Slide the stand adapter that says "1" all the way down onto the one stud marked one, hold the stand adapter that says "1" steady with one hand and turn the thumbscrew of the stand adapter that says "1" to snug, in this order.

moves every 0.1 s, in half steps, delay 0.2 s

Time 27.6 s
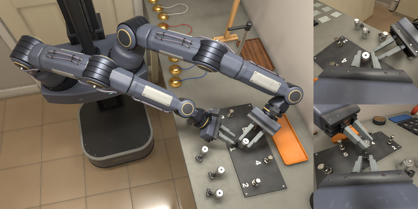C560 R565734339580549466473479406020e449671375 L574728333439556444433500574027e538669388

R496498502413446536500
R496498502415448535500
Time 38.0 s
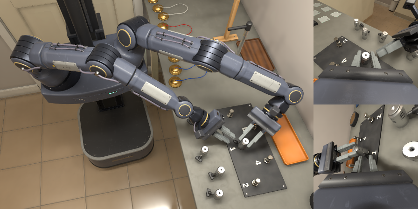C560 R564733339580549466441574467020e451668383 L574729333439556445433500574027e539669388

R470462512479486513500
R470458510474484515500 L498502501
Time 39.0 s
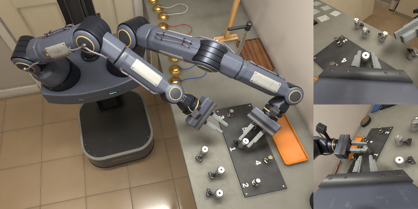C560 R554716343580549466442550435020e446648393 L574729333439557445433500574027e538668388

hold
hold
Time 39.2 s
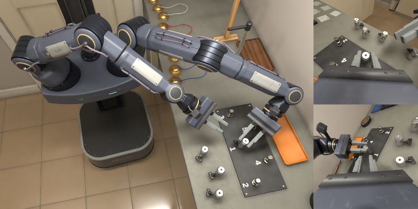C560 R555717344580549466442550435020e446648393 L574729333439557445433500574027e538668387

hold
hold
R494500502
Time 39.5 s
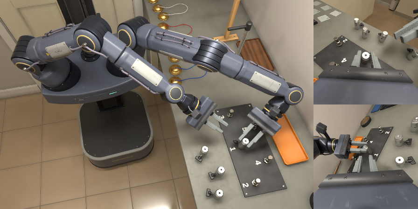C560 R554717343580549466442550435020e446648393 L574729333439558445433500574027e538668387

hold
R495500504
hold
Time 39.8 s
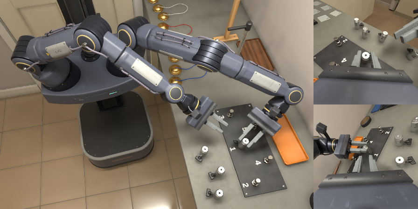C560 R554717343580549466442550435020e446648393 L574729333439558445433500574027e538668387

hold
R496498502 L498492501
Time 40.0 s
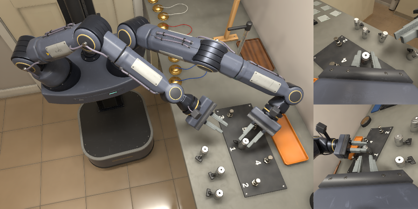C560 R554717344580549466442550435020e446648393 L574729333439558445433500574027e538668387

L498496501498500501529
hold
hold
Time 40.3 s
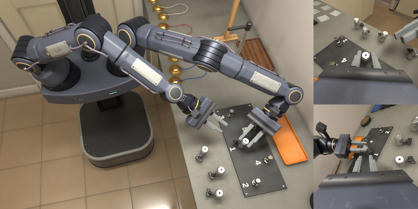C560 R554717344580549466442550435020e446648393 L574729333439558445433500574027e538668387

hold
hold
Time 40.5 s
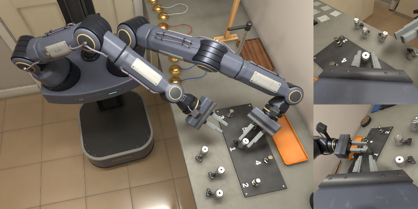C560 R554717344580549466442550435020e446648393 L574728333439557445433500574028e538668388

hold
L497496503
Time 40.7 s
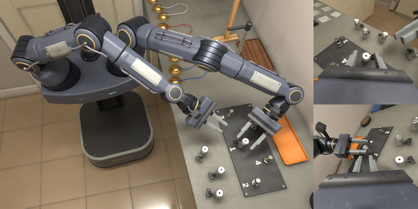C560 R554717344580549466442550435020e446648393 L574728333439557445433500574056e538668388

L504486509
L513470516
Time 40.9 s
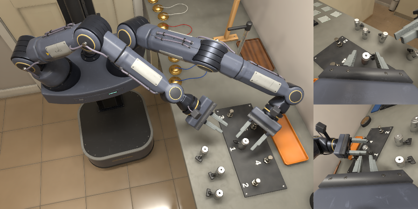C560 R554717344580549466442550435020e446648393 L574728333439557445433500574056e538668388

L521452524
L525438529
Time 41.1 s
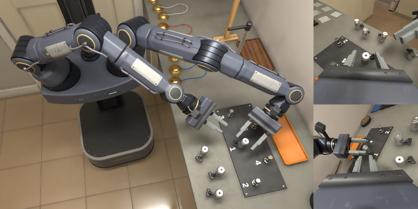C560 R554717344580549466442550435020e446648393 L574727334439557445433500574056e539668388

L525430529e515500526
L524424527e514502529
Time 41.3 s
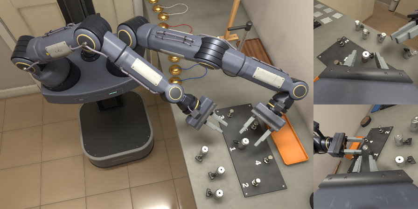C560 R554717344580549466442550435020e446648393 L577722336439557445433500574056e540667391

L517432521e514504529
L511446515500500500500e514506523
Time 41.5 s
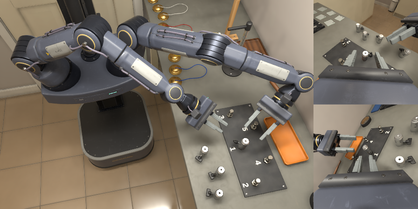C560 R554717344580549466442550435020e446648393 L580715339439557445433500574056e541666393

L504470509
hold
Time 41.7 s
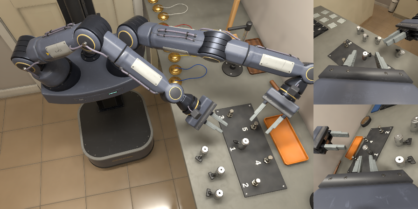C560 R554717344580549466442550435020e446648393 L583708341439557445433500574056e543666396

hold
hold
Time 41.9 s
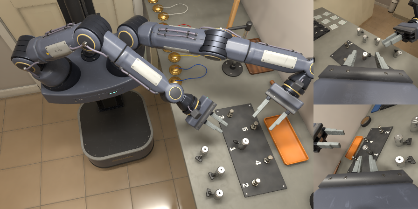C560 R554717344580549466442550435020e446648393 L584704342439557445433500574056e544666398

hold
hold
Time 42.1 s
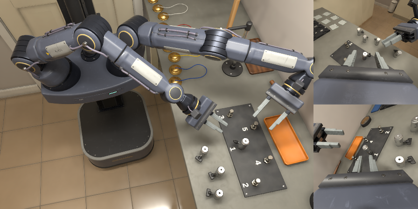C560 R554717344580549466442550435020e446648393 L584704342439557445433500574056e544666398

hold
hold
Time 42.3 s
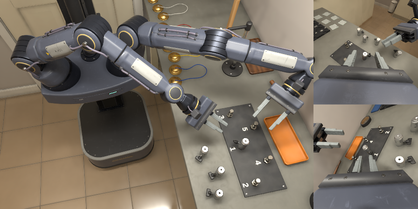C560 R554717344580549466442550435020e446648393 L584704342439557445433500574056e544666398

hold
hold
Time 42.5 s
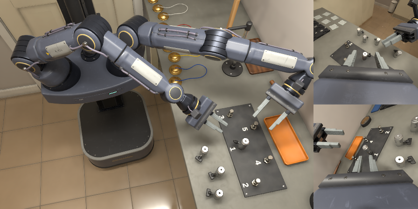C560 R554717344580549466442550435020e446648393 L584704342439557445433500574056e544666398

hold
hold
